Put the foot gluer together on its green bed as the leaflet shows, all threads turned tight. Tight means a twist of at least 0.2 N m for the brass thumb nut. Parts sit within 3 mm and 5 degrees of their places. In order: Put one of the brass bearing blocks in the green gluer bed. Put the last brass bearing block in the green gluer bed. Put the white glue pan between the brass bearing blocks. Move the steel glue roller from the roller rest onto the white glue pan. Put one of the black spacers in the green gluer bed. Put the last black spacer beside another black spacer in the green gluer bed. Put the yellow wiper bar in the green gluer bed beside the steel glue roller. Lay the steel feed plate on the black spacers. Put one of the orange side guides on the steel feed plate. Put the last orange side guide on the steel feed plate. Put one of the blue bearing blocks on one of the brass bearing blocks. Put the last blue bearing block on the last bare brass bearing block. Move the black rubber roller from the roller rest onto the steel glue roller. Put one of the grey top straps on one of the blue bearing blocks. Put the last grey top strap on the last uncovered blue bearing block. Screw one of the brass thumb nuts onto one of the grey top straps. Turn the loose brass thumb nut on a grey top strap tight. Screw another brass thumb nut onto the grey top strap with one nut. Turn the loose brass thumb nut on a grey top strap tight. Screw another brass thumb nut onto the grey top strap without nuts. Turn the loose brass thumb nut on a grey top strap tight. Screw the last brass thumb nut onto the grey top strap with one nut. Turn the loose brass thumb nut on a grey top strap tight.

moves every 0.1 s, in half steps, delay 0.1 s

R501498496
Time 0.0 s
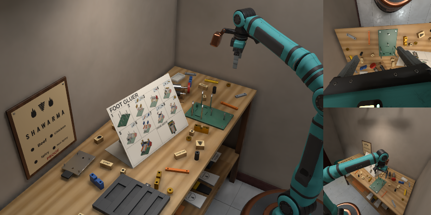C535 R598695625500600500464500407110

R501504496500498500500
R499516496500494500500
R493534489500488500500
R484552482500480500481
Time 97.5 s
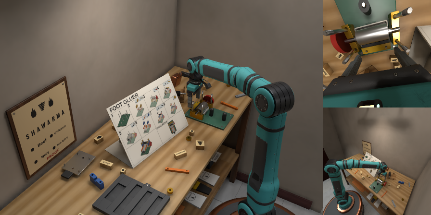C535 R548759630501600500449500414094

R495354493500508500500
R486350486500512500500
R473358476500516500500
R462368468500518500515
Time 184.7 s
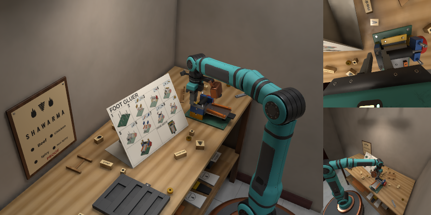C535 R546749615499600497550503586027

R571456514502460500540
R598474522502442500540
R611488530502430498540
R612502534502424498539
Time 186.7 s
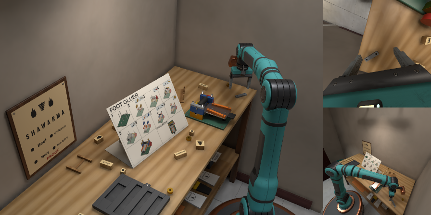C535 R616754658501600500401501487091

R535542551500458500500
R520538531500472500500
R510528514502484500500
R503516505502492500500
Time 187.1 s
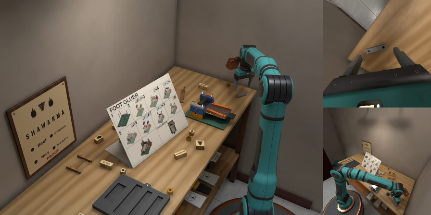C535 R623762669500600499409500459091

hold
hold
hold
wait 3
R500510498
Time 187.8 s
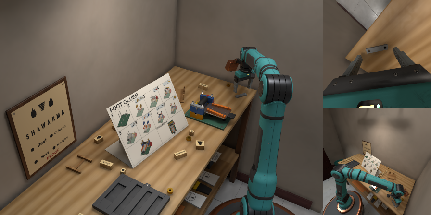C535 R624764670500600500410500456091

R500524500
R500540500
R500546500
R500540498
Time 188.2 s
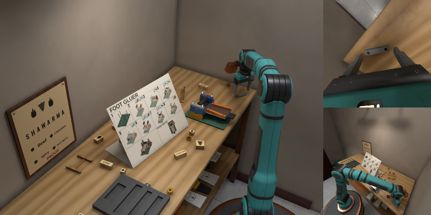C535 R624769670500600500410500456091

R500530498
R501516496
hold
hold
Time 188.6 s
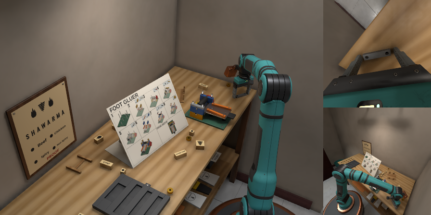C535 R624775670500600500410500456091

hold
R502496498500502500473
hold
hold
hold
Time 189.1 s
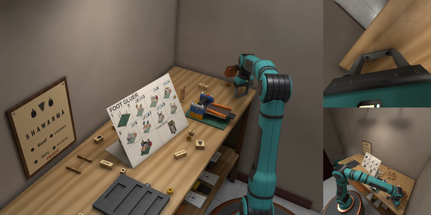C535 R624775670500600500410500456075

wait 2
R500484498
R500470498
R501448496500502500500
R495432493500504500500
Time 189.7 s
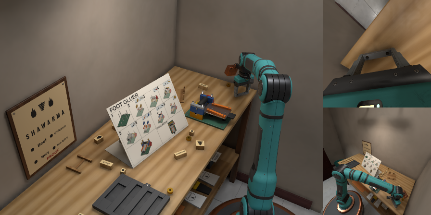C535 R624770670500600500410500457076

R476418483500514500500
R452412471500524500500
R422414453500540500500
R399422442500552500500
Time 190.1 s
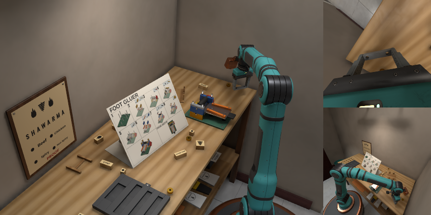C535 R618758667501600500406501466076

R382430433500564500500
R377438428500568502500
R375444428500570502500
R375452426500570502500
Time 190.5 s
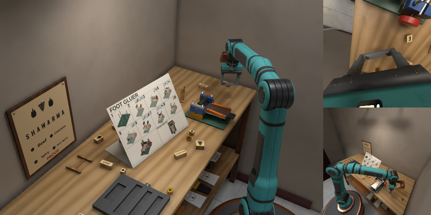C535 R597746655501600500400501505076

R379464429500562500500
R388476434500552500500
R408494447500538502500
R431510460500528502500
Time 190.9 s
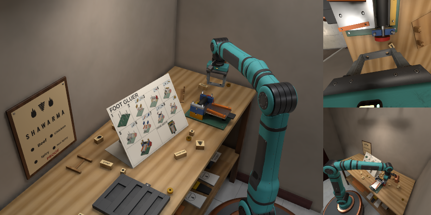C535 R576740643501600500409501541076

R459520474500516502500
R480524485500510502500
R493516493
R498506498500502500500
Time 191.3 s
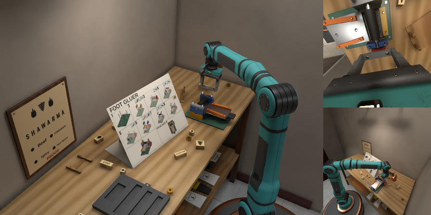C535 R568744639500600500414500551076

hold
hold
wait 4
R501498496
R499500494
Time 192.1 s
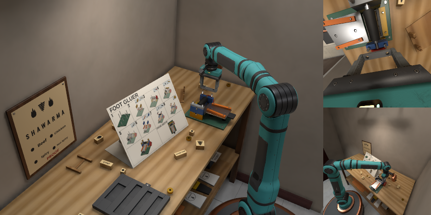C535 R568744639500600500414500551076

R497502492
R495502489
R495502489
R495502489
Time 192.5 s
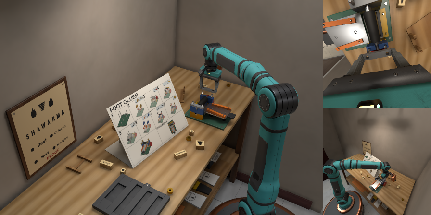C535 R568745638500600500414500551076

R497504492
R499506494
R499508496
R501510496
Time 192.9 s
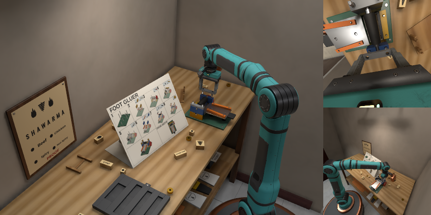C535 R567747637500600500414500551076

R500510498
R500510498
R500512498
R501512496
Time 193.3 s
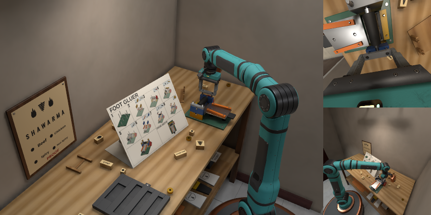C535 R567749637500600500414500551076

R501510496
R500510498
R502510498
R502512498
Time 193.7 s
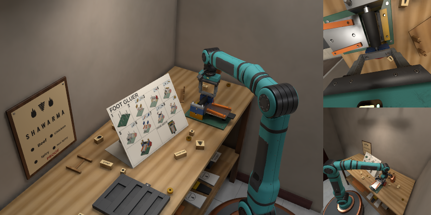C535 R567752637500600500414500551076

R500512498
R500498498
hold
hold
hold
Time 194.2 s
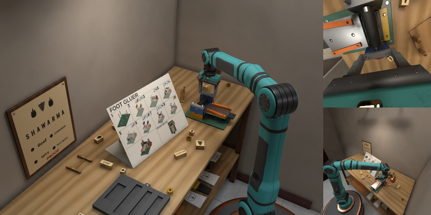C535 R567752637500600500414500551076

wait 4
R500498500
R500500500
R498500498
hold
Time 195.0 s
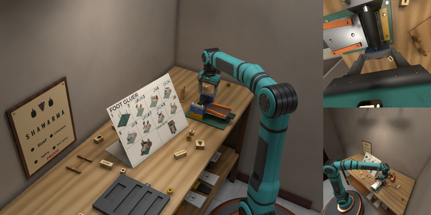C535 R567752637500600500414500551076

hold
R501498494
R503498494
hold
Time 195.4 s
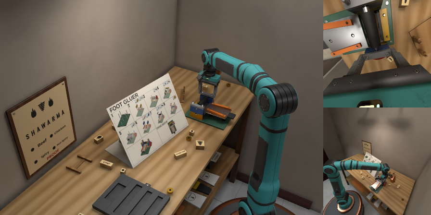C535 R567752637500600500414500551076

R505496497
R504496499
hold
R502496500500500500500
hold
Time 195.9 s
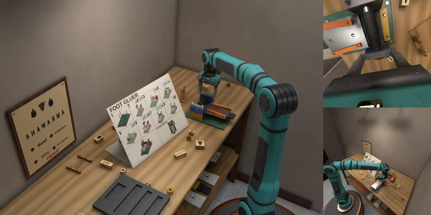C535 R567752637500600500414500551076

R500498498
R501500496
R501504496
R501506496
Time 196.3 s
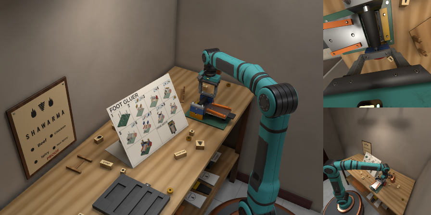C535 R567752637500600500414500551076

R500506498
R500506498
hold
hold
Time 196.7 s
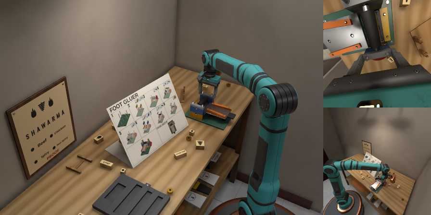C535 R567754637500600500414500551076

hold
R501498496500500500510
hold
hold
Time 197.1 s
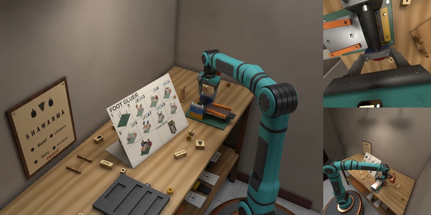C535 R567754637500600500414500551084

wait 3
R500484498
R501468496
R503448496500498500500
R511438495500494500500
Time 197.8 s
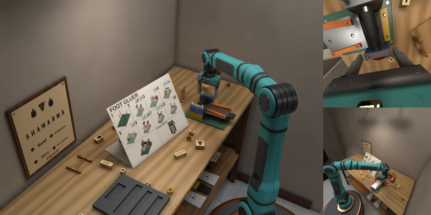C535 R567752637500600500414500551086

R535440495500486498500
R566454491500476498460
R600472496500464498460
R621488503498454498460
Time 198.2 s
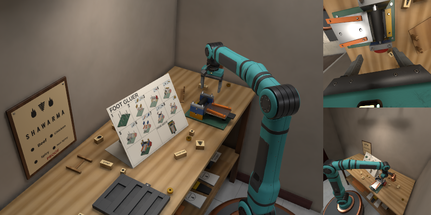C535 R572742636501600500410501544086

R624502523499446496476
R615510546499440496500
R596518578501434494500
R576522607501428494500
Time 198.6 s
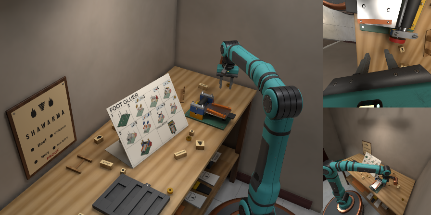C535 R593742640502600499401502514041

R549526628501422494500
R529528643503420494500
R516532650505420495500
R511536651505422495500
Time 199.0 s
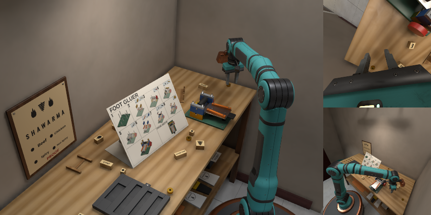C535 R604747662505600501406505467041

R513544641505430497500
R517548626503442496500
R521548594502458498500
R523546566502470498500
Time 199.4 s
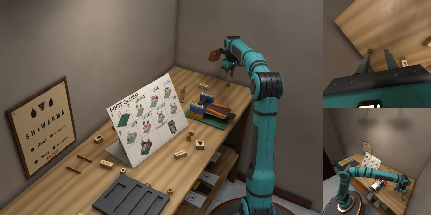C535 R607756691506600506432508427041

R517538535504482499500
R510530518502488498500
R503516505502494500500
hold
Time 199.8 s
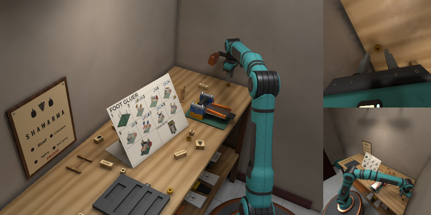C535 R609763698506600508441510420041

hold
hold
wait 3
R500510498
R500524498
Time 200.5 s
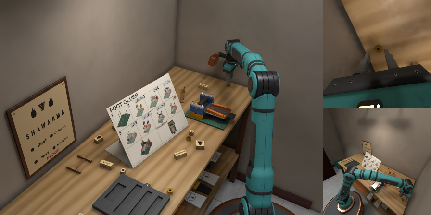C535 R610764698506600508442510419041

R498540498
R500544498
R500538498
R501528496
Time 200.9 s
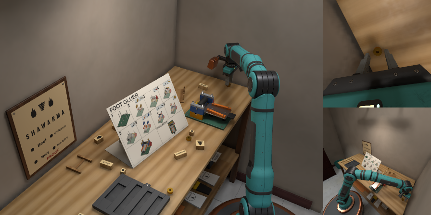C535 R609770698506600508442510419041

R500514498
R500504498
hold
R501496496500500500473
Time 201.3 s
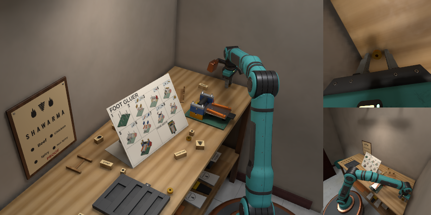C535 R609774698506600508442510419041

hold
R500496498
hold
hold
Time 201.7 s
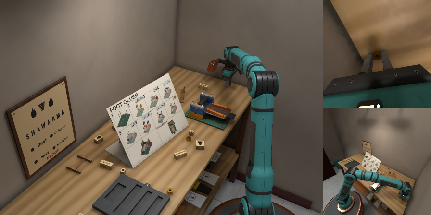C535 R609774698506600508442510419024

hold
R500484498
R500470498
R500450498
R499436494
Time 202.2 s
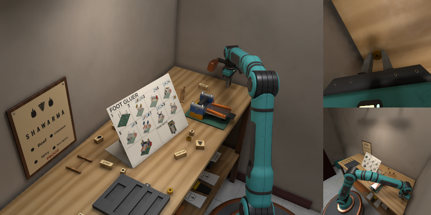C535 R609771698506600508442510419024

R489428476500502500500
R474424456
R454426425498504502500
R439434399498504502500
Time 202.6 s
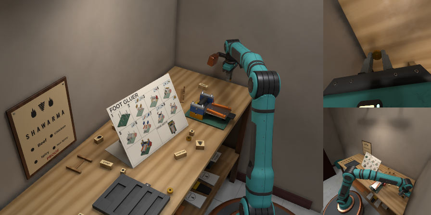C535 R607761695506600508441510420024

R432442381497506504500
R427452375497508504500
R425458372495508503500
R423464372495508503500
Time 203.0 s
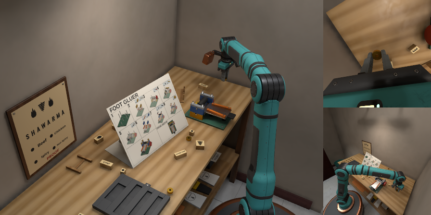C535 R596750675505600507438508422024

R421464370495508503500
R423466370495508503500
R423466370495508503500
R423468370495508505500
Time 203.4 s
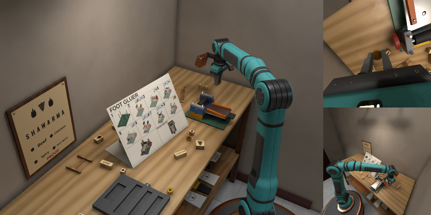C535 R582744652504600504434505425024

R421470368495508505500
R421476370495508503500
R426486379497506504500
R433496390497506504500
